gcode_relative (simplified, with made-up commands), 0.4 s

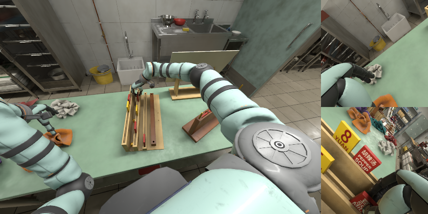R 624 -171 106, 0 0 -100, 41 91 0, 11, tips 13 27 104, 20 50 105, 6 52 105. L 484 200 238, 0 0 -100, -100 0 0, 81, tips 13 10 103, 18 -89 104, 3 -90 105. Base. Head -29 46. Camera 110 -40 604, 55 -33 -77, -48 -88 4

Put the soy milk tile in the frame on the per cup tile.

T1 G91 G1 X-0.1 Y-0.1 Z-3.0 A0.0 B0.0 C0.0 S0.6
T1 M100 (thumb) 0.1 2.6 0.2
T1 M100 (index) 0.1 -4.8 0.0
T1 M100 (middle) 0.1 -4.7 0.1
